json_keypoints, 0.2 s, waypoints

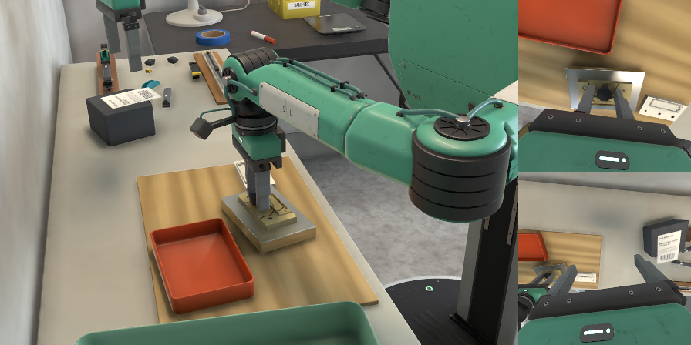R 631 -288 247, 0 0 -100, 0 -100 0, 110. L 520 -5 64, 0 1 -100, -16 -99 -1, 38. Camera 940 818 604, -40 -78 -47, -88 47 -3
{"right": {"points": [631.4, -287.8, 366.7, 631.2, -222.7, 246.8, 631.2, -352.7, 246.6]}, "left": {"points": [519.9, -6.9, 184.4, 515.0, -33.8, 64.0, 524.5, 23.2, 64.8]}}

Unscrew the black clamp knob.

{"right": {"points": [631.2, -287.8, 366.7, 631.1, -222.7, 246.7, 631.1, -352.7, 246.7]}, "left": {"points": [519.5, -6.6, 184.7, 503.6, -28.8, 64.3, 536.2, 18.8, 65.1]}}
